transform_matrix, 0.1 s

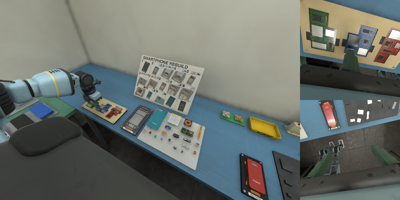R 336 -383 1141, 0 0 -100, 0 -100 0, 110. L 424 579 862, 0 0 -100, -1 -100 0, 0. Base. Head 29 43. Camera 156 41 1378, 64 35 -68, 48 -88 0
right matrix: 1.000 0.001 0.001 0.336 0.001 -1.000 -0.004 -0.383 0.001 0.004 -1.000 1.141; gripper: 0.110
left matrix: 1.000 -0.008 0.000 0.424 -0.008 -1.000 -0.004 0.579 0.000 0.004 -1.000 0.862; gripper: 0.000
base: 0.000 0.000 0.000
head: 0.499 0.751

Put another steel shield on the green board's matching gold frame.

right matrix: 1.000 0.001 0.002 0.335 0.001 -1.000 -0.003 -0.384 0.002 0.003 -1.000 1.141
left matrix: 1.000 -0.008 0.000 0.428 -0.008 -1.000 -0.004 0.579 0.000 0.004 -1.000 0.887
